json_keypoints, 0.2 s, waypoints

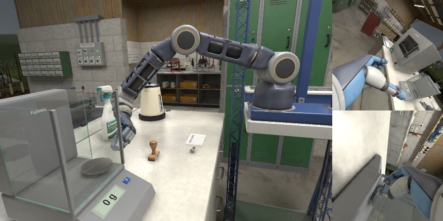R 556 -629 118, 77 -20 -60, 24 97 -1, 8, tips 13 23 104, 13 52 105, 6 37 56, -8 35 50. L 634 56 359, 1 -100 -5, -96 -3 28, 81, tips 13 10 103, 18 -89 104, 3 -89 105, -11 -90 102. Camera 1052 -281 396, -91 -32 -27, -32 95 -3
{"right": {"points": [462.9, -604.7, 189.7, 552.3, -642.6, 117.8, 559.2, -615.1, 117.5], "thumb": [13.0, 23.5, 104.5], "index": [12.8, 52.1, 105.5], "middle": [5.7, 36.9, 55.5], "ring": [-8.4, 34.7, 49.6]}, "left": {"points": [632.6, 175.9, 365.1, 586.0, 54.7, 373.0, 682.5, 57.5, 344.7], "thumb": [12.6, 10.3, 103.3], "index": [17.8, -89.0, 104.3], "middle": [3.3, -89.5, 105.3], "ring": [-10.6, -90.1, 102.1]}}

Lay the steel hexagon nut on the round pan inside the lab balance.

{"right": {"points": [465.0, -628.5, 194.2, 554.4, -669.2, 124.6, 560.7, -650.2, 124.5], "thumb": [12.7, 28.8, 103.4], "index": [13.2, 46.9, 104.1], "middle": [5.7, 36.9, 56.5], "ring": [-8.4, 34.2, 49.8]}, "left": {"points": [632.5, 176.1, 365.1, 586.0, 54.8, 372.9, 682.5, 57.7, 344.7]}}
